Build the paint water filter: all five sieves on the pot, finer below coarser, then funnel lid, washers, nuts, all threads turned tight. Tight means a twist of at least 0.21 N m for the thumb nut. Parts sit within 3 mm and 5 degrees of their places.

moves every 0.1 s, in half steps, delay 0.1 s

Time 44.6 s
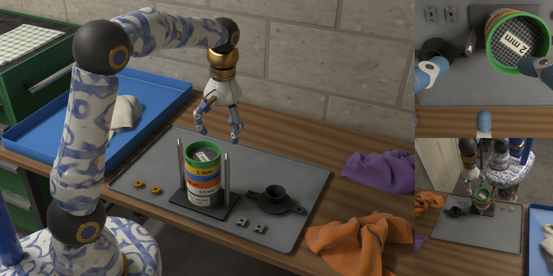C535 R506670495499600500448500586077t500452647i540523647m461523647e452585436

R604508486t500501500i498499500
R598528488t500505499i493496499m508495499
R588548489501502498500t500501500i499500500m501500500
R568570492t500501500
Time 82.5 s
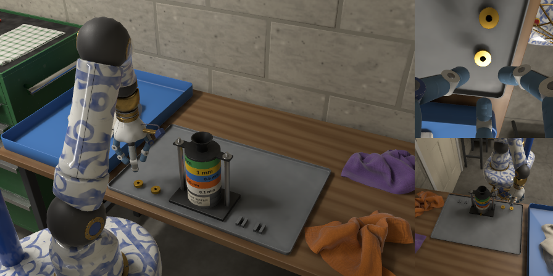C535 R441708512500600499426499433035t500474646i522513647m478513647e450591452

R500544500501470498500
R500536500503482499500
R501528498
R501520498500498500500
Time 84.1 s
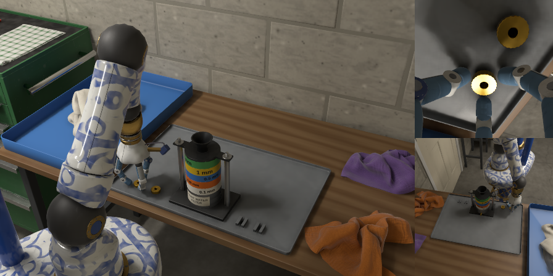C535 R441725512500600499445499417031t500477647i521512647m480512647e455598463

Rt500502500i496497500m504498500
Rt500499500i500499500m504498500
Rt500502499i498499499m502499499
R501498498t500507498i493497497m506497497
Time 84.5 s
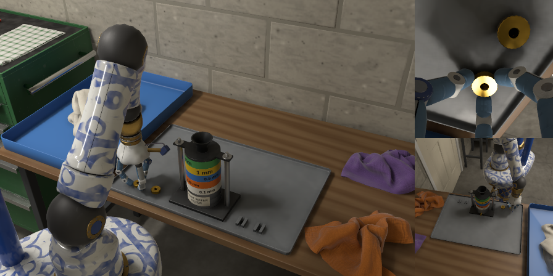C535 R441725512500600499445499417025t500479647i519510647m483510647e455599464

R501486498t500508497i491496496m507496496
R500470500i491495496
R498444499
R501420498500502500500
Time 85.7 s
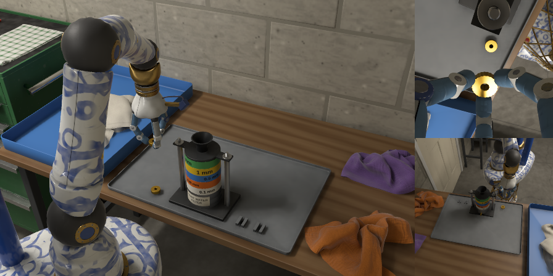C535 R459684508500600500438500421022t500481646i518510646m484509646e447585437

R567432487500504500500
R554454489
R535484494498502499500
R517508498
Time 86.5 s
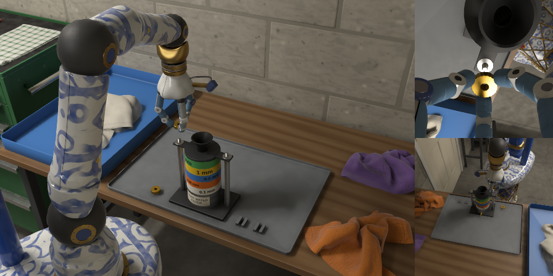C535 R475671505500600499435499424022t500481646i518510646m484509646e447584433

R500502500
R498512499
R496522498
R498524499t500507497i491495496m507495497
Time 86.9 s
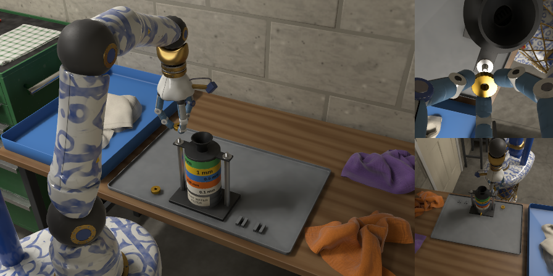C535 R475673505500600499435500424022t500481646i518510646m484509646e447584433

R500522500t500506498i492496497m506496498
R500520500
R500518500t500506497
R500516500m507496497
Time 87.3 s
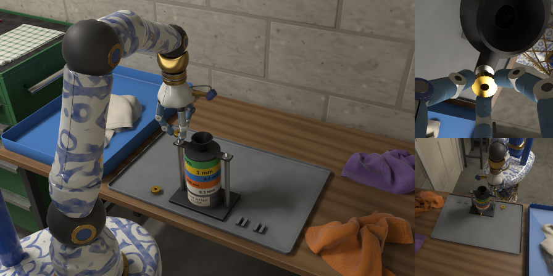C535 R475677505500600499435500424023t500481647i517510647m483509647e448584434

R500514500
R500510500
R500506500
hold
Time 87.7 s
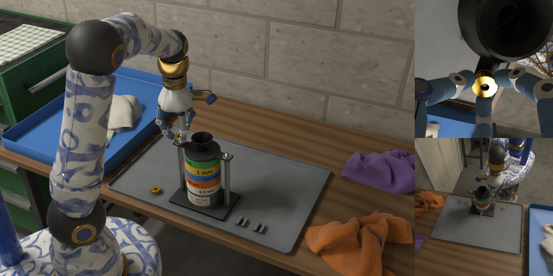C535 R475680505500600499435500424023t500481646i517511647m483509647e449585435

hold
R500500500500546500500t500507497i491493495m509495495
R500500500500592500500t500505498i493494496m507496496
R501500498500614500500t500506498i492495496m507495497
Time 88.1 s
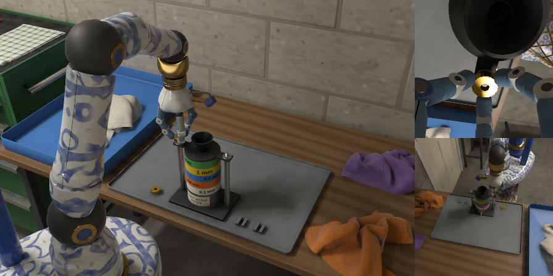C535 R475680505500600499420500440022t500481646i518510646m484510646e449585435

R501500498500612500500t500507497i490495495m507494496
R501500498500614500500t500508497i489495495m508493496
R501500498500614500500t500509496i489495495m509493495
R500500500500614500500
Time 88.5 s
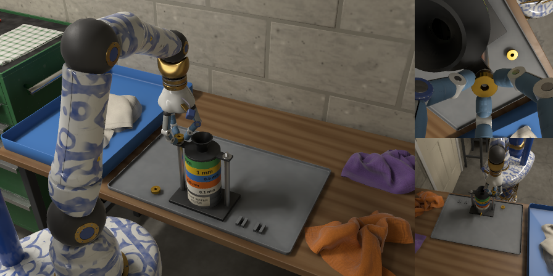C535 R475680505500600500402500518022t500481646i517510646m484509646e447584436

R500500500502614501500
R498500499502612501500
R498500499500612500500
R498500499499614502500
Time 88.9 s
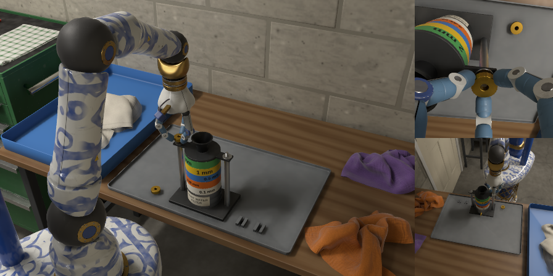C535 R475680504500600500448500585022t500481646i517510646m483509646e446584436

R498500499501612503500
R498500499502614501500
R499500502500606500500t500506498i492495497m508495497
R499500502498566499500t500502499i497498499m503498499
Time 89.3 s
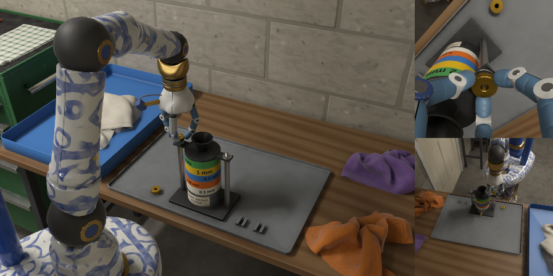C535 R475680504500600501528499596022t500481646i517510646m483509646e444584436

R499498502498516499500t500499500i501500500m499500500
R499496502496458498500t500499500i501501500m499501500
R499494502496414495500t500499500i502501500m499501500
R499492502494392494500t500498500i502501500m499501500
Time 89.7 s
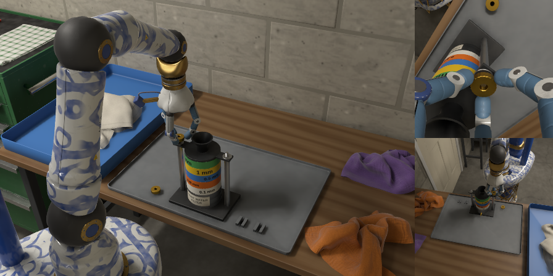C535 R475680505501600499525501597026t500479647i518511646m481510647e444584437

R498490499493386496500m499501499
R500492500492388498500t500499499
R500496500491386500500t500499500m499501500
R500500500493386501500t500498500i501501500m499501500
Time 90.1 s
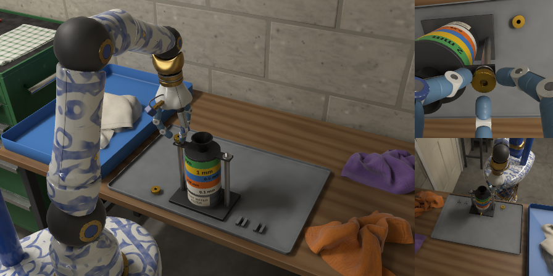C535 R474678505505600497446506584029t500477646i520511646m480511646e444584436

R500500500494388503500
R500502500494388503500m499501500
R500506500492388502500
R500508500492386502500
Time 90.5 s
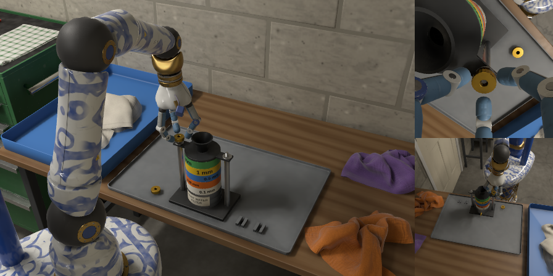C535 R474679505506600496401507516032t500476646i521512646m479512646e445584436

R500508500494388503500t500502500i498499500m502499500
R501506498493388505500t500505500i496498500m503498500
R501504498494394503500m503498500
R500502500496434503500t500505500i496497500m504498500
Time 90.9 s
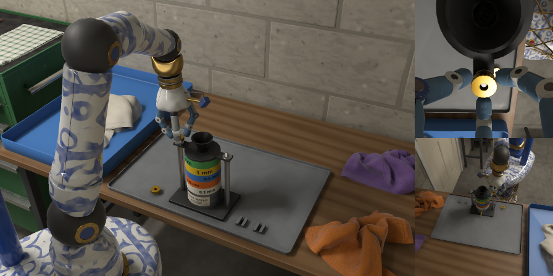C535 R474680505506600496421502438027t500479646i519511646m481511646e447585436

R500500500499484502500t500501500i500499500m500501500
R500500500503542499500t500503498i496497497m504498498
R500500500506588497500t500506497i491494495m508496496
R498500499506608497500t500508496i488494494m511493495
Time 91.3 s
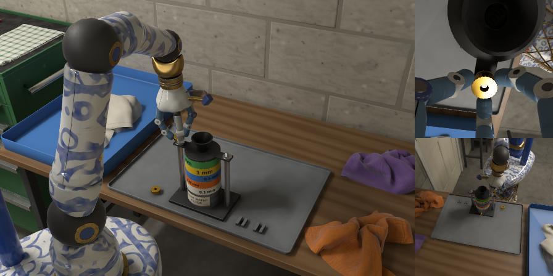C535 R475681505506600496420503440025t500480646i518510646m482511646e448585436

R500498500506612497500m509494496
R500498500506614497500i489497496m508494496
R500498500507612495500
R500498500507614495500
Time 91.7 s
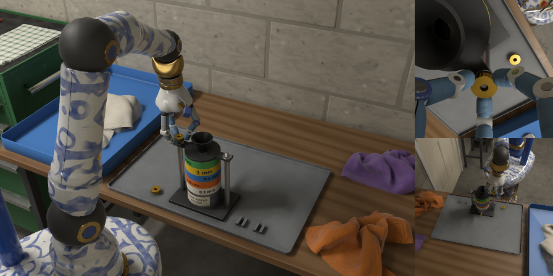C535 R475681504506600496402506518023t500481646i517509646m483510646e446584437

R499498502506614497500
R499498502506612497500
R500498500506612497500
R500498500507612495500
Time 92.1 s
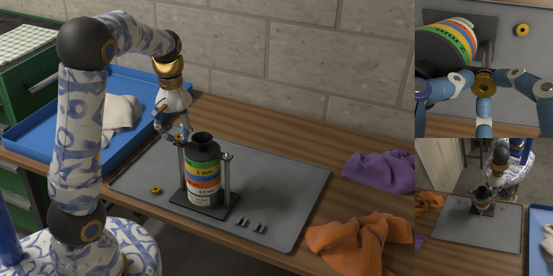C535 R474681505506600496448507585023t500481646i517509646m483510646e445584437

R500498500507612495500
R500498500507614495500
R500498500506606497500t500506498i492498497m506495497
R500498500505566498500t500502499i497499499m502498499
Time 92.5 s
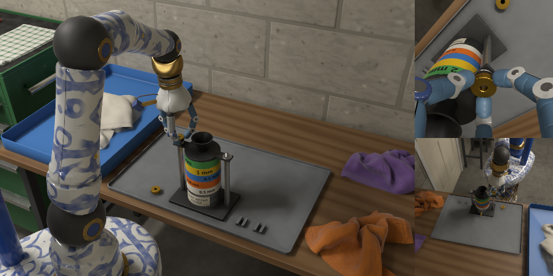C535 R474681505506600496527502596023t500481646i517509646m483510646e444584438

R500498500503518499500t500499500i501500500m500501500
R500496500497458501500t500499500m499501500
R500494500495412502500t500498500i502501500
R500490500494392503500m499501500
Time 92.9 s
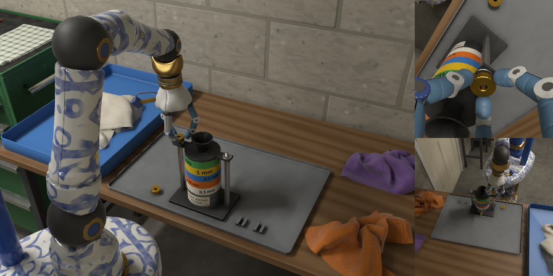C535 R474680505506600496526502597026t500479646i518510646m481511647e443584438

R500490500493386505500
R500494500491386504500t500499500i502501500
R500498500492386502500t500498500i502502500m499501500
R500500500494386503500m499501500
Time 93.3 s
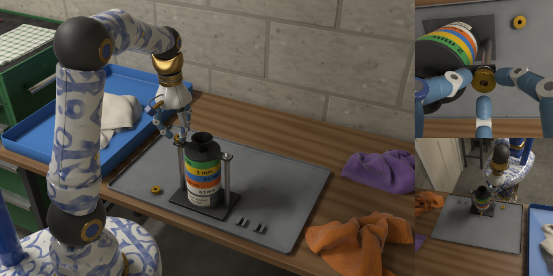C535 R474679505506600496445507584029t500477646i520511646m480511647e444584437

R500500500494388503500i501501501
R501502498494388503500
R500504500494388503500
R500508500493386505500
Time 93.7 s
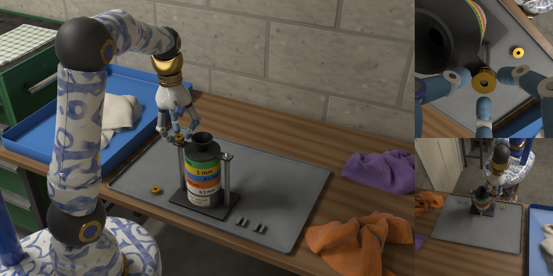C535 R474679505506600496402507516032t500476646i521512647m479512647e445584436

R500508500491386504500t500502501i497499500m502498500
R500506500494388503500t500504501i495497500m504497500
R500504500494396503500t500505500i495497500m504497500
R501502498496434503500t500506500i495497500m505498500
